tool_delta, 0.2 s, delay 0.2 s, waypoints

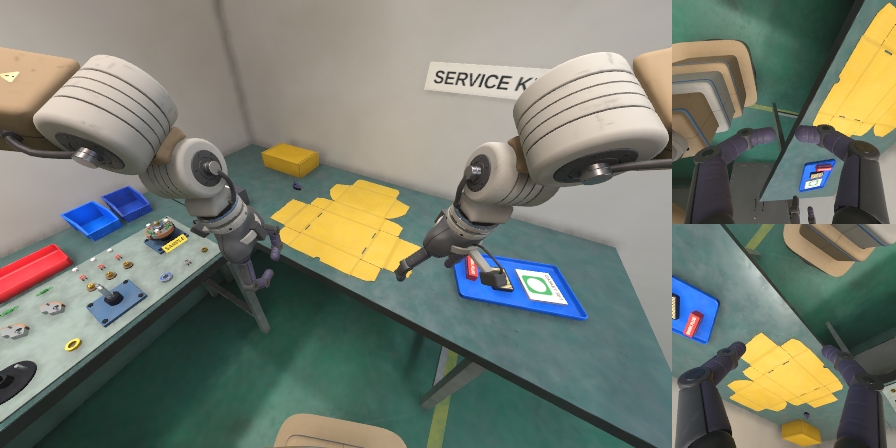R 175 353 265, -5 98 20, -96 1 -29, 89, tips 0 -53 146, 0 53 146. L -120 353 267, 23 96 13, 15 -17 97, 20, tips 0 20 129, 0 -16 129. Base. Head 8 42. Camera 1362, 0 67 75, 100 0 0

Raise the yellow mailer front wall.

R502499499500501500499t500499501i500500500 L498499499500500500505t500501501i500496502 B520525480
